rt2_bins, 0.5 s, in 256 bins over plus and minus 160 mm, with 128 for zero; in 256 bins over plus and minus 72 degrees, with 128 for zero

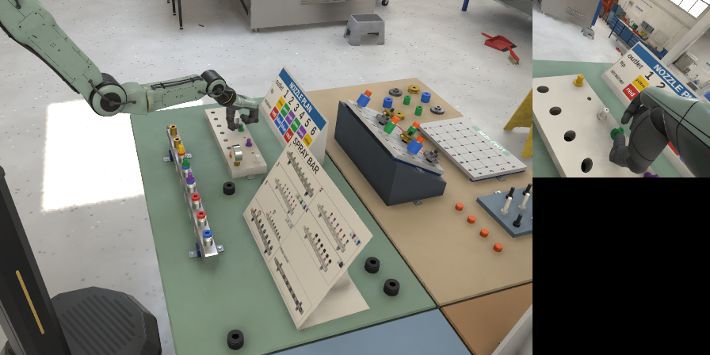R 735 -126 45, 6 -1 -100, 99 -13 6, 11, tips 22 35 129, 24 78 130, 8 53 90, -13 49 79. Base. Camera -339 -1176 977, 60 52 -61, 67 -74 3

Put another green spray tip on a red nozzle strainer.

0 128 128 122 128 128 128 248 128 130 128 129 123 128 128 128 128 128 128 128 128 128 128
